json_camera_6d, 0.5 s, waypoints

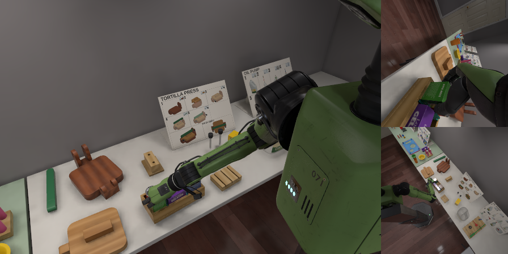R -134 287 1002, -27 38 88, -84 35 -41, 53, tips 16 10 125, 24 78 126, 6 78 126, -10 43 56. Base. Camera 1668, -3 -81 -59
{"arm": {"position": [-0.134, 0.287, 1.002], "rotation": [0.471, 0.853, -0.226, -0.838, 0.354, -0.415], "gripper": 0.053, "thumb": [0.016, 0.010, 0.125], "index": [0.024, 0.078, 0.126], "middle": [0.006, 0.078, 0.126], "ring": [-0.010, 0.043, 0.056]}, "base": [0.000, 0.000, 0.000]}

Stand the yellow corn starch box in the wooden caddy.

{"arm": {"position": [-0.134, 0.287, 1.002], "rotation": [0.472, 0.852, -0.226, -0.839, 0.354, -0.414], "gripper": 0.069, "thumb": [0.015, 0.004, 0.125], "index": [0.024, 0.087, 0.125], "middle": [0.006, 0.088, 0.126], "ring": [-0.010, 0.042, 0.061]}, "base": [0.000, 0.000, 0.000]}
